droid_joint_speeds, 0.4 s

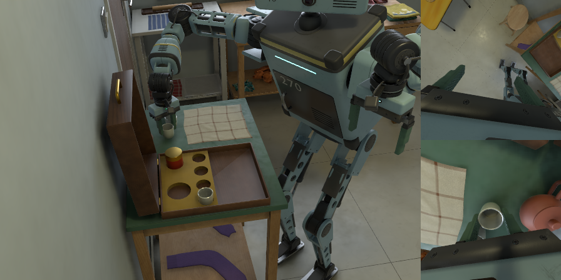R joints 122 70 -121 111 -95 68 -47, 427 -392 41, -1 0 -100, 100 -3 -1, 48. L joints 28 122 19 109 128 -99 27, 354 416 404, 0 0 -100, 0 -100 0, 110. Torso joints 430. Base. Camera 1104 803 998, -47 -64 -60, -78 63 -6

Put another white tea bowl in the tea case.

[0.09, -0.24, 0.16, 0.22, 0.09, 0.19, 0.42, 0.62, -0.01, 0.00, 0.00, 0.00, 0.00, 0.01, 0.00, 0.00, 0.003, 0.000, 0.000, 0.000]
